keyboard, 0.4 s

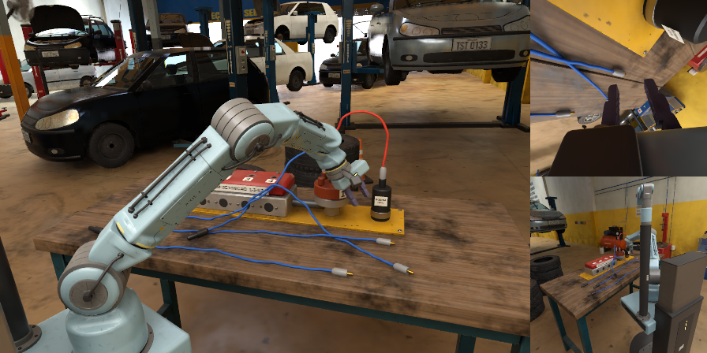R 231 415 939, 48 88 -4, 79 -40 46, 33. Base. Camera 529, -2 33 94, 100 5 0

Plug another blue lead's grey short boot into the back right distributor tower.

> d22 f18 s30 k12 q11 l2
